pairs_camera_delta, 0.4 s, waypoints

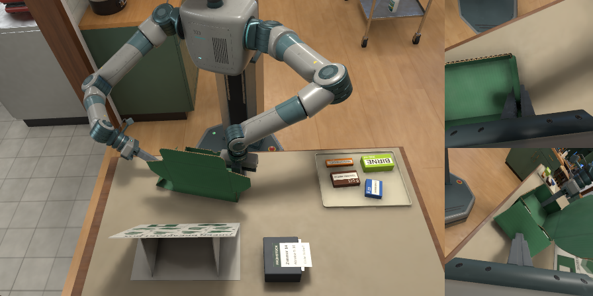R -236 70 1378, 80 51 32, 20 27 -94, 0. L 70 134 1324, 9 64 76, 96 13 -23, 9. Base. Camera 1138, -10 -63 -77

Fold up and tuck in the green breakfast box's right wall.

R: position x=+33 y=-7 z=-22 rotation rx=-25.0 ry=-15.8 rz=-10.2 | L: position x=+0 y=+3 z=+5 rotation rx=+1.0 ry=-0.4 rz=-0.6 grip=-9 | base forward=+0 left=+0 turn_left=+0.0
